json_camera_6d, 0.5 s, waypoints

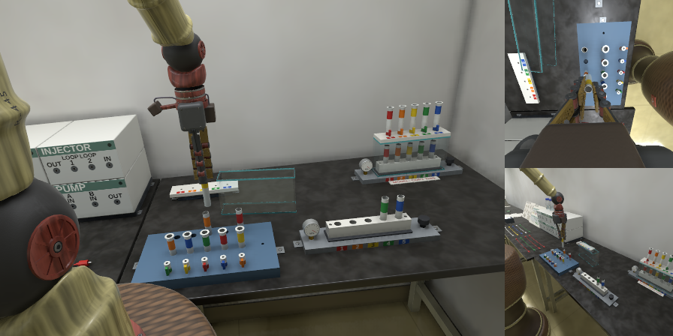R -117 14 802, 8 90 43, 7 43 -90, 14. Base. Camera 1352, -9 -90 -43
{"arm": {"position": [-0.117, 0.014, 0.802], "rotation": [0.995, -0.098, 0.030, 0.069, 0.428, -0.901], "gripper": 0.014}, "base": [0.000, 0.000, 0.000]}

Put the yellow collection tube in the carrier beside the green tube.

{"arm": {"position": [0.082, 0.012, 0.790], "rotation": [0.994, -0.109, 0.025, 0.069, 0.426, -0.902], "gripper": 0.007}, "base": [0.000, 0.000, 0.000]}
